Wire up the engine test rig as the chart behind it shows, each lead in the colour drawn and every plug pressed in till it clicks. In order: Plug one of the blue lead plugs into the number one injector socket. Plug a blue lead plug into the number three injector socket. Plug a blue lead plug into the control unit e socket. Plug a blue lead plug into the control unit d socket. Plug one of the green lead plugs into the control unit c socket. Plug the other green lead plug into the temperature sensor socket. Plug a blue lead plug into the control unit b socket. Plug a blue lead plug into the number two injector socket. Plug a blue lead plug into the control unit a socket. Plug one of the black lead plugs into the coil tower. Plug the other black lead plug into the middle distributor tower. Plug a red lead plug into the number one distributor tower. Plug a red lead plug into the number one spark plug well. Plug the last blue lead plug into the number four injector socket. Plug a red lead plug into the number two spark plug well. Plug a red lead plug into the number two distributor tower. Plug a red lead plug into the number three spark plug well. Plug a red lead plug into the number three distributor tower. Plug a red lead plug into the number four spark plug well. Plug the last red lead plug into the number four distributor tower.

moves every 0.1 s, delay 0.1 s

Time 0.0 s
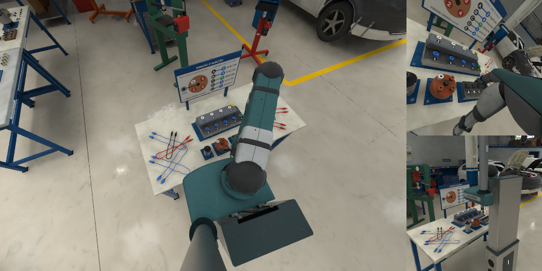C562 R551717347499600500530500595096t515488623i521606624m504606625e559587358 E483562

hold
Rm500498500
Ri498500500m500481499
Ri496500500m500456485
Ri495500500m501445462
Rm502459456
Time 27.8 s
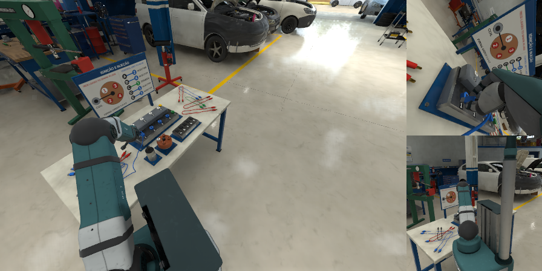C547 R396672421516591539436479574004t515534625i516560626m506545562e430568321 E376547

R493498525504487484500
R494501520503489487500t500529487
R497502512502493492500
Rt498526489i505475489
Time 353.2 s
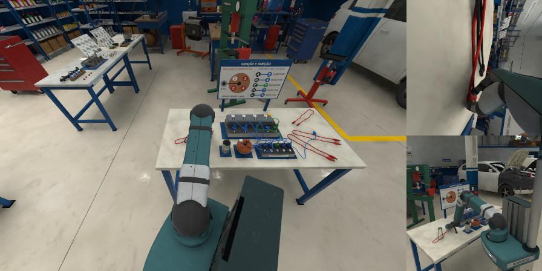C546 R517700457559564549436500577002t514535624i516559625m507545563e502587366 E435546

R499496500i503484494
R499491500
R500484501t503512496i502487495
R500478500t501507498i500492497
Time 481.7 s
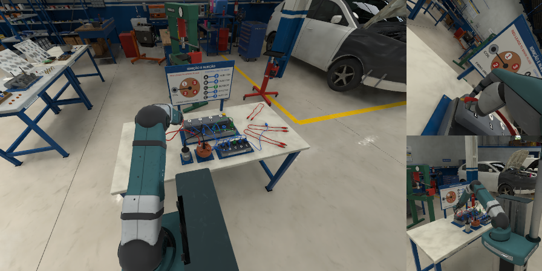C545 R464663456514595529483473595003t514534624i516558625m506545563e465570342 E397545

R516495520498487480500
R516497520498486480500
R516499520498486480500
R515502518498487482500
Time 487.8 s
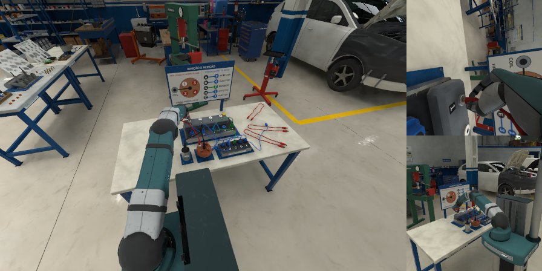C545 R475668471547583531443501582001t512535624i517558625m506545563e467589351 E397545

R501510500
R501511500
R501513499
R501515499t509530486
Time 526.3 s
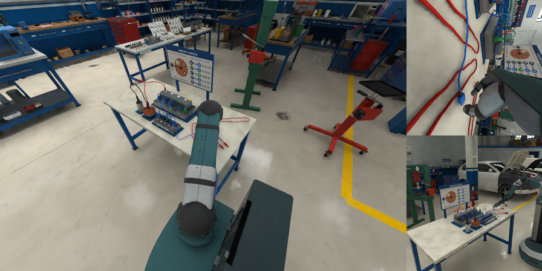C546 R529694457558570541443500582015t515526624i515568625m506544574e509581363 E439546

R502514502
R501512501
R501509501
R500505501500500500500
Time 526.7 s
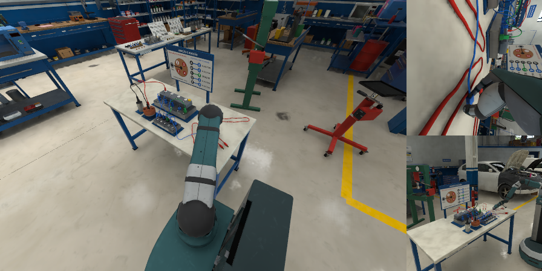C546 R530700459559569541443500582015t515526624i515568625m506544574e510587366 E439546

R500502500
hold
Rt501500500
Rt501505500i500496500
hold
Rt501505500i500495500
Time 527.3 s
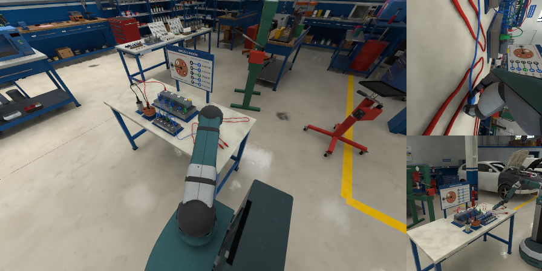C546 R530700459559569541443500582011t514529624i515566625m506544574e510588366 E439546

Rt501505500i501495500
Ri501494500
Rt501505500i501494500
Rt501502499i501496499
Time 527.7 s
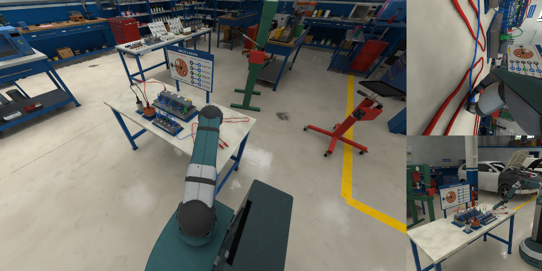C546 R530700459559569541443500582006t515532625i515563626m506544574e510588366 E439546

Rt501508497i501490496m500500498
Rt502514495i503485494m500500497
Rt502515495i503484494m500500497
Rm500500497
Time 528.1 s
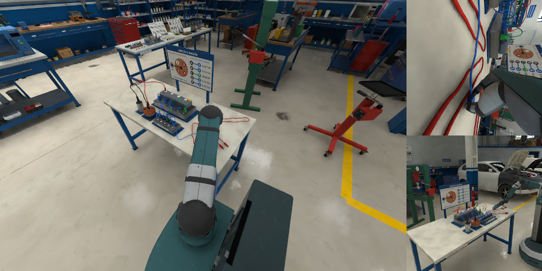C546 R530700459559569541443499582004t515533624i516561625m506544572e510588366 E439546

R500501499m500500497
Rm500500497
Rm500500497
hold
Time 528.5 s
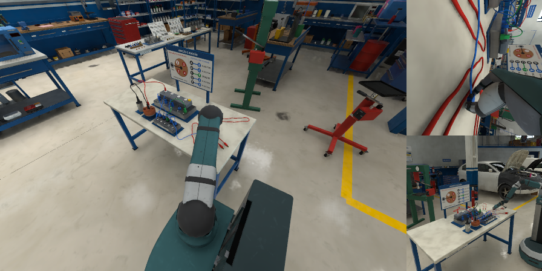C546 R530700459559569541443500582004t515533624i516561625m506544568e510588366 E439546

Rm500500497
hold
Rm500500497
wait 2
Rt503521492i503479492m500501499
R500500499t503525490i504475489m500501499
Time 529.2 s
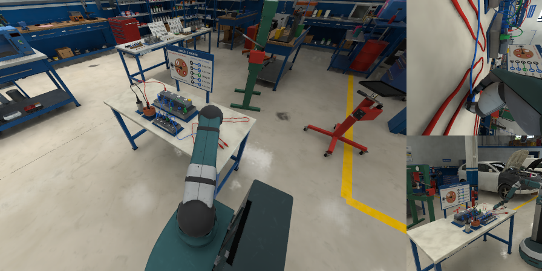C546 R530700459559569541443500582004t515533624i516561625m507544564e510588366 E439546

R500499500t503522492i504478491m500501499
R500497500t503519493i504480492
R500494500t504521492i503478491
R500489500t503514496i501485495m500500499
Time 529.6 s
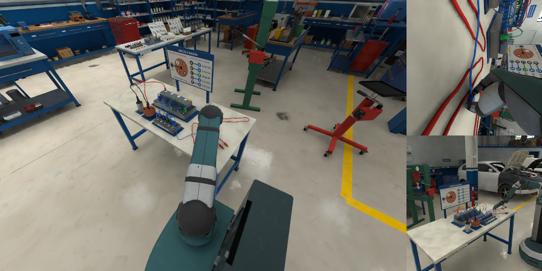C546 R530700459559569541443500582004t514534624i518561625m507545563e510587366 E439546

R500483500t503510497i499489496
R500478500
R500473500
R500472500
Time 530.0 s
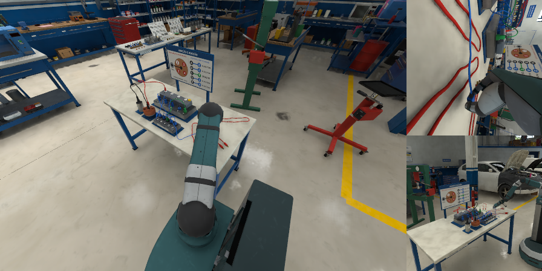C546 R530692459559569541443500582005t515533624i516562625m507545562e510581363 E439546

R501480500
hold
hold
hold
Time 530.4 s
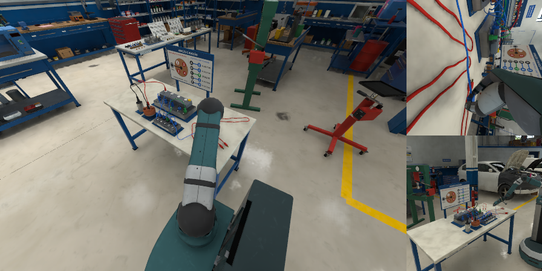C546 R530686459559569541443500582005t515534624i516562625m507545562e510577362 E439546

hold
R499500500
R496500500 B501500497
R495500500500499500500 B502500492
R495499499 B503500487
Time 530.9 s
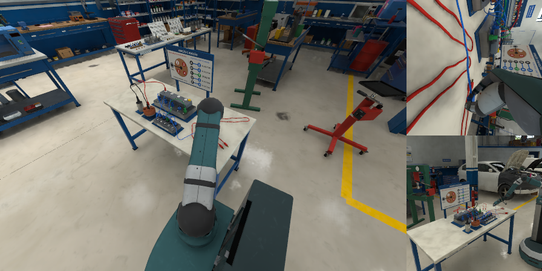C546 R529686459559570541443500582005t515534624i516562625m507545562e509577362 E439546

R495500499500499500500 B504500483
R493500499500499500500 B504500482
R491500499500498499500 B504500483
R489499499500498499500 B504500486
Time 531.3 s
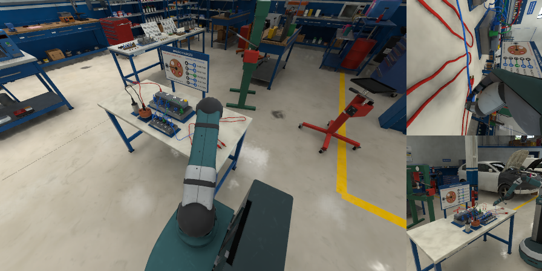C546 R527686458558569542442500581005t515534624i516562625m507545562e508576362 E439546

R488500499500498500500 B503500491
R487501500500498500500
R487500500500498500500
R488500500500498500500
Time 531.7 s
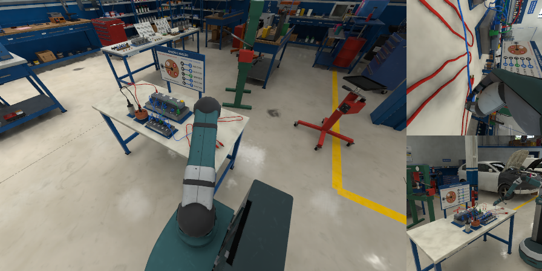C546 R522686458557569544439500579005t515534624i516562625m507545562e506576362 E439546

R492500500
R496500500
hold
hold
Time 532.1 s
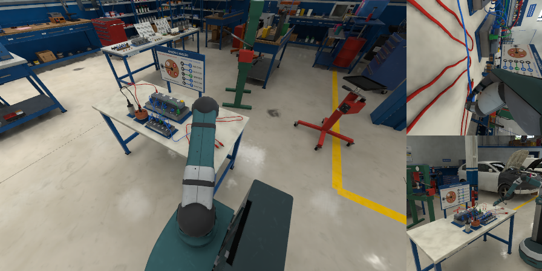C546 R519686459557569545438500578005t515534624i516562625m507545562e505576362 E439546

hold
R478492498500502508500
R456485496500503515500
R444480495500504518500
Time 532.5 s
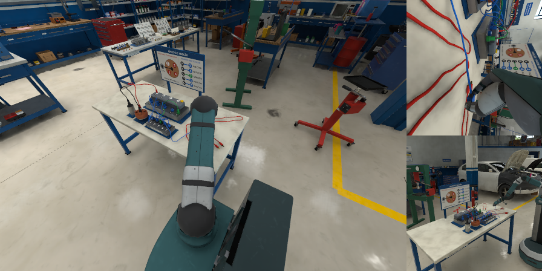C546 R510683458550574544440494580005t515533624i516562625m507545562e501573360 E439546

R444481495499504519500t503514496i502486496
R445481497498505519500t503516494i502483494
R444481497498504519500t504519493i503481493
R443482496498504519500t503521492i503478491
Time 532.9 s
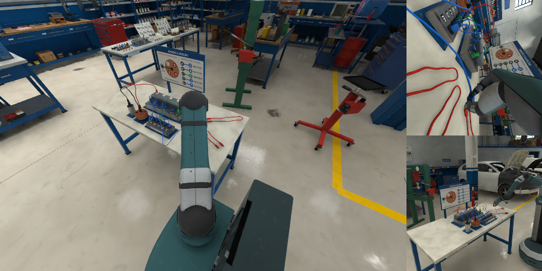C546 R488676456532586540449480583004t516534624i516561625m507545562e493567357 E439546

R443482495497504519500t504523491i504476490
R444482496496505518500t504524490i505475489
R444482496496505518500
R444482496495505518500
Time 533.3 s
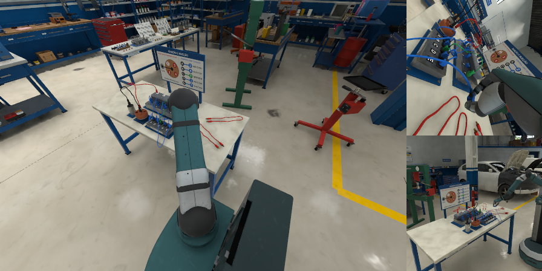C546 R467670455513593535459473587004t516534624i515561625m507545562e487564354 E439546

R447483496495504517500
R465489497497503511500
R485496498
hold
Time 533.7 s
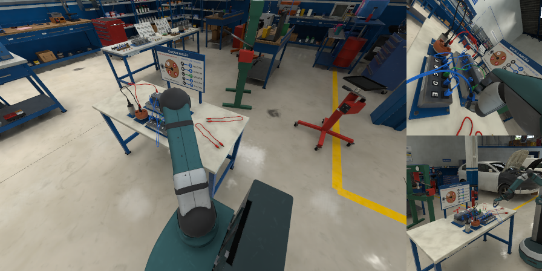C546 R450664453497595530469471591004t516534624i515561625m507545562e481562351 E439546

R499500500t502517494i504481493
Rt501510497i502488496
hold
Ri501488496
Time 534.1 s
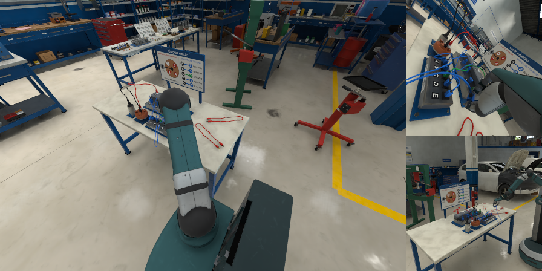C546 R449664453497595530469471590005t516533624i516561625m507545562e480562351 E439546

hold
B502500495
B505500484
B511500468
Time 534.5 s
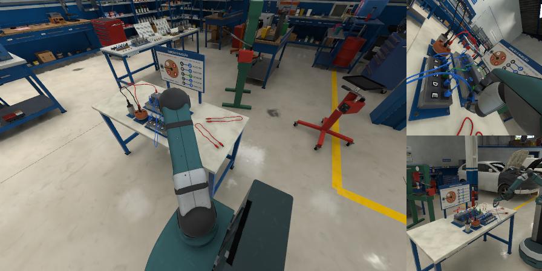C546 R449664453497595530469471590005t515533624i516561625m507545562e480562351 E439546

B516499452
R501500501 B521499439
B523498430
B525498426
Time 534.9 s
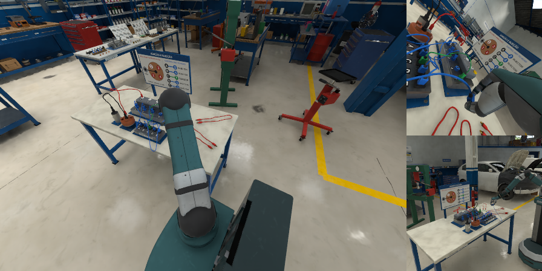C546 R450664453497595530469471590005t515533624i516561625m507545562e480562350 E439546

R501500500 B526498424
B524498430
R500500500 B522499436
B518499448
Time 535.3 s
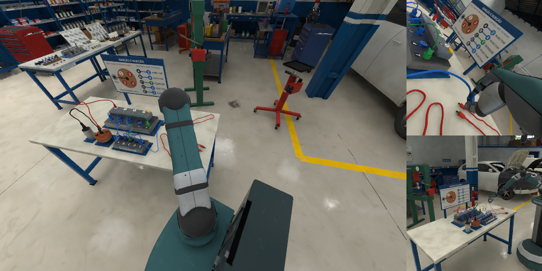C546 R450664453497595530469471591005t515533624i516561625m507545562e481562351 E439546

B513499461
R499500499 B507500477
hold
R499499499
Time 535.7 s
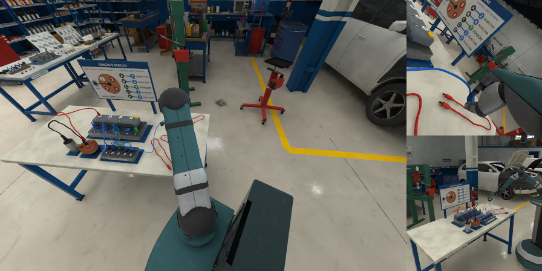C546 R450664453497595530469471590005t515533624i516561625m507545562e480562351 E439546

hold
hold
hold
hold
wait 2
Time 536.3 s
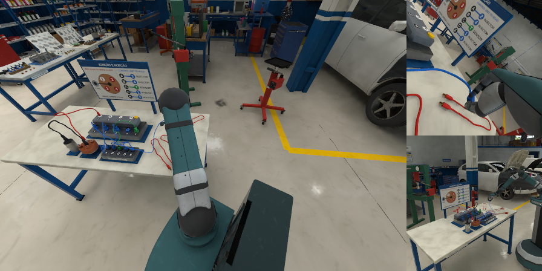C546 R449664453497595530469471590005t515533624i516561625m507545562e480562351 E439546

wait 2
R478496499498501505500
R457492498496502511500
R445490497495503513500
R445490497494503514500t502514496i502486495
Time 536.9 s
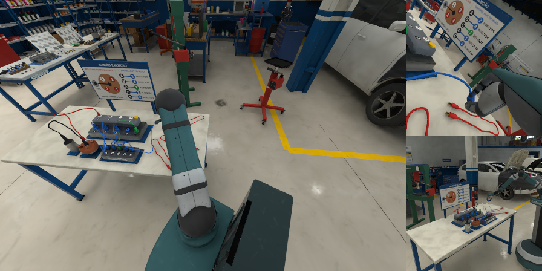C546 R436662453486596526475472592005t515533624i516561625m507545562e476563350 E439546

R445489498494503514500t502516495i502483494
R445489498494503513500t502519493i503481493
R444490497494503513500t503522492i504479492
R445491497493504513500t503524490i504476490
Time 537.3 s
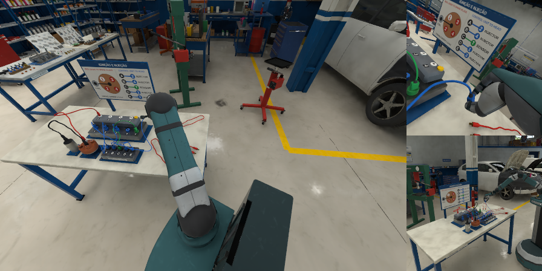C546 R415658452472594519483475595004t515534624i516561625m507545562e470565350 E439546

R445490497493504513500t504525490i504475489
R445491497493504512500
R444493497492504512500t508523491i498475488
R444495497492504512500t510524490i504476489
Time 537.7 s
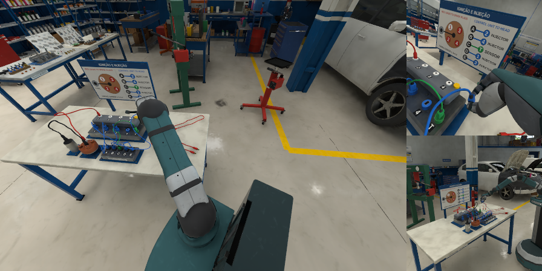C546 R392654451456589511492483598003t511534623i515560625m507545562e461571350 E439546

R445501498492505512500
R449509498492505511500
R459518498494504509500
R471523498496502506500t508524490i498475488
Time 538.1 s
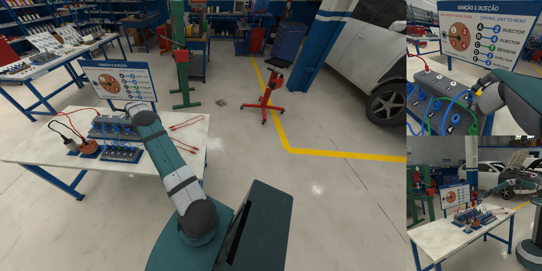C546 R370656450443582504500495600002t513535623i522560625m507545562e452583351 E439546

R483522499498502504500
R489518499499501503500t509521492i498478490
R494511499t509514495i498485494
Rt508511497i499490496
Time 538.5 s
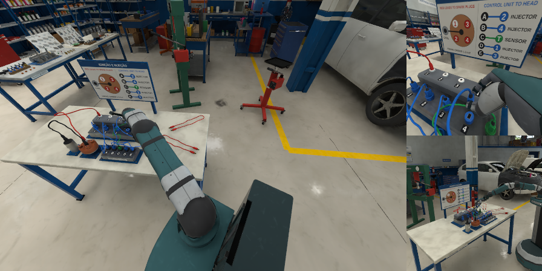C546 R363664449439579503502498600004t517534624i515561625m507545562e447595352 E439546

Ri501491497
Rt500511497i501490497
hold
hold
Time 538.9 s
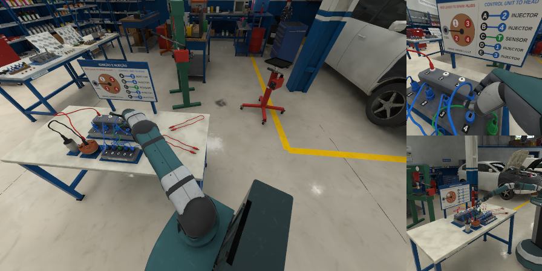C546 R363664449439579503502498600005t520534624i515562625m507545562e447595352 E439546

hold
hold
hold
Rt499510497
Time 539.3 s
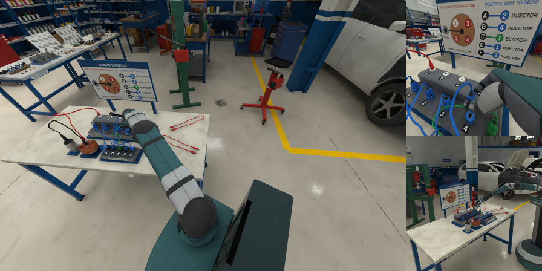C546 R363664449439579503502498600005t519534624i515562625m507545562e447595352 E439546

hold
hold
hold
Ri502488497
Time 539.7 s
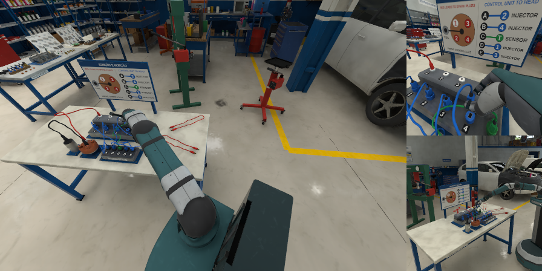C546 R363664449439579503502498600005t517534624i515562625m507545562e447595352 E439546

R500500501
R500502504503498499500
R500505507507496498500
R500509507507497498500
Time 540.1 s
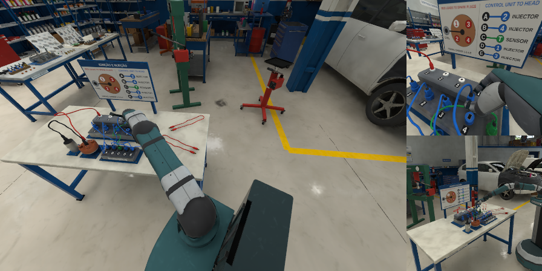C546 R363665451440580505499493600005t517534624i516562626m507545562e447597353 E439546

R500511504504498499500
R500513501t500510497i502488496
R500513499
R499511495
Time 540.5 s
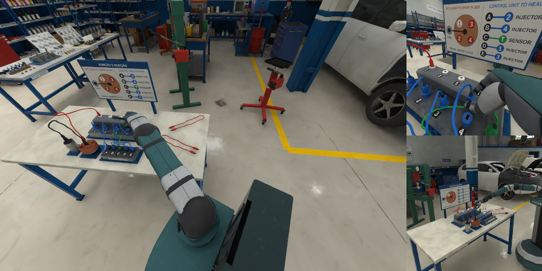C546 R363670452441580507497490599005t517533624i516561626m507545562e447601354 E439546

R499509491500499500500
R499505493
R500502497
hold
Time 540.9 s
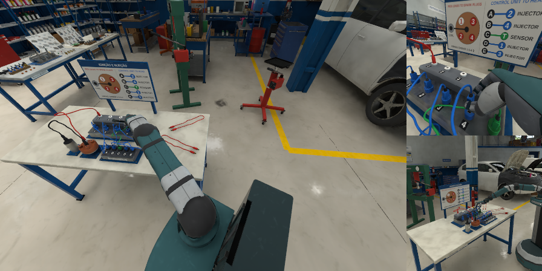C546 R363673449441580506497490599005t516533624i516561625m507545562e447600353 E439546

hold
R500503501498500498500t500511497
R500506501495500497500
R501508501496500497500
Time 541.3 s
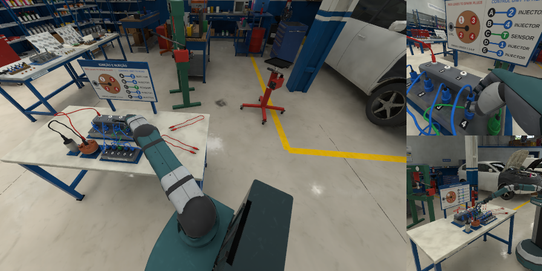C546 R363674449442581505496492600005t516533624i516561625m507545562e447601353 E439546

R500506500
R501505500
R500504500t501513496i501487496
R500504500
